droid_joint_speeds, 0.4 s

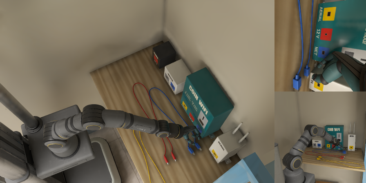R joints 18 41 -3 86 -10 -4 -49, 648 -232 887, 30 -67 -68, 91 40 0, 14, tips 13 21 104, 13 58 106, 5 36 62. Torso joints 490. Base. Camera 291 -516 2254, 13 41 -90, 93 -37 -4

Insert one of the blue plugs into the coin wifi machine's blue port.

[0.37, 0.08, 0.40, -0.02, -0.26, -0.04, -0.11, 0.83, 0.000, 0.000, 0.000, 0.000, 0.000, 0.000, 0.000, 0.000, 0.000, 0.000, 0.000, 0.000, 0.000]
